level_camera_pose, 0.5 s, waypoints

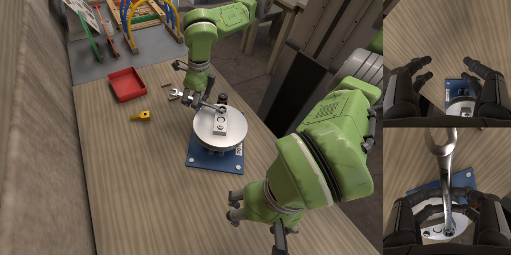R 18 483 465, -1 100 1, 49 0 87, 12, tips 18 -15 130, 18 13 130, -18 14 129, -18 -13 129. L 134 441 90, 0 100 0, -98 0 17, 62, tips 18 39 147, 18 -39 146, -18 -39 146, -18 39 146. Base. Camera 1416, 0 80 60, 100 0 0
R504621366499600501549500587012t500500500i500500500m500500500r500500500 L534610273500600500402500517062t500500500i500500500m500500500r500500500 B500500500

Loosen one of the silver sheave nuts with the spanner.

R503620362499600500531501595000t500511493i500480487m500480487r500520488
